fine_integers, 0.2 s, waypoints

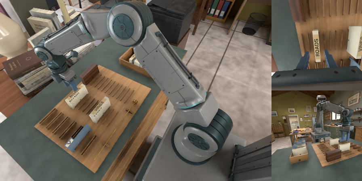R 664 55 136, 0 0 -100, -100 1 0, 44. Base. Camera 156 260 697, 32 -50 -81, -86 -52 -2
66372,5482,13574,22143,-22283,-33,4379,0,0,0

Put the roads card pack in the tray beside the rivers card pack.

66380,5489,12662,22149,-22286,-37,4379,3,0,3
